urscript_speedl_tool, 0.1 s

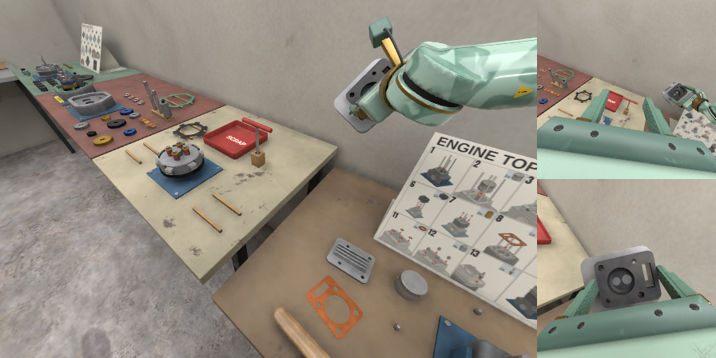R 224 140 433, 18 32 93, 66 -74 13, 100. L -238 -43 265, 40 26 88, 91 0 -41, 60. Base. Head 0 41. Camera 493, 0 67 74, 100 0 0

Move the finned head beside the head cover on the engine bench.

speedl(in_tool([-0.128, -0.191, 0.094, 0.54, -0.14, -0.67]), a=5) # right
rq_move(58) # right
speedl(in_tool([0.000, 0.000, 0.000, 0.00, 0.00, 0.00]), a=5) # left
rq_move(117) # left
set_base([0.000, 0.000, 0.00])
set_head([0.00, 0.00])
